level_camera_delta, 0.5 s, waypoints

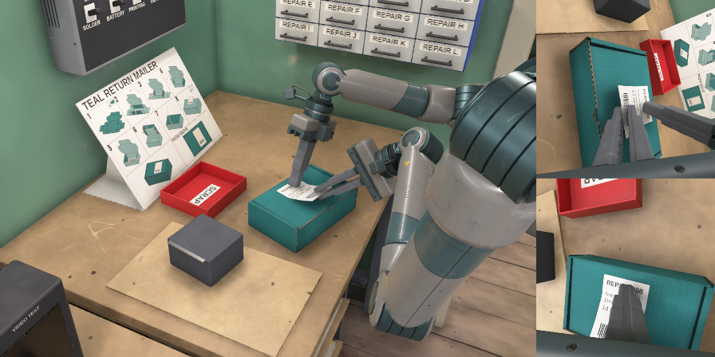R 76 710 1039, -27 93 -25, 63 37 68, 0. L 137 698 982, -70 65 30, -49 -74 45, 8. Base. Camera 794, 1 56 83, 100 -2 0

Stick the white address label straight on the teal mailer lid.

R500507499500500500500 L531489488500500500501 B500500500
